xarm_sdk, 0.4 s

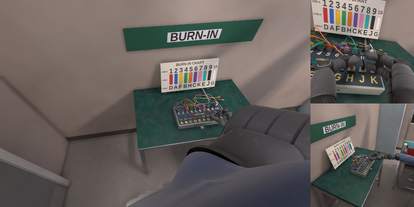R 368 -792 101, 84 -45 -31, -44 -89 8, 13, tips 0 -18 159, 15 17 160, -15 18 162. Base. Head -35 50. Camera 113 -52 954, 53 -36 -77, -57 -82 0
arm.set_servo_cartesian([367.7, -792.5, 100.8, 166.1, -71.6, -13.3])
arm.set_gripper_position(74)
arm.move_thumb(0.0, -18.3, 159.2)
arm.move_index(15.2, 17.1, 160.2)
arm.move_middle(-15.2, 17.7, 161.9)
base.move(0.0, 0.0, 0.0)
head.move(-34.9, 50.1)

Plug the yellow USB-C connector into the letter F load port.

arm.set_servo_cartesian([365.5, -791.5, 104.0, 165.9, -71.8, -13.1])
arm.set_gripper_position(85)
arm.move_thumb(0.0, -20.2, 158.5)
arm.move_index(15.2, 17.3, 160.2)
arm.move_middle(-15.2, 18.3, 160.6)
base.move(-0.1, 0.0, 0.0)
head.move(-34.8, 50.0)
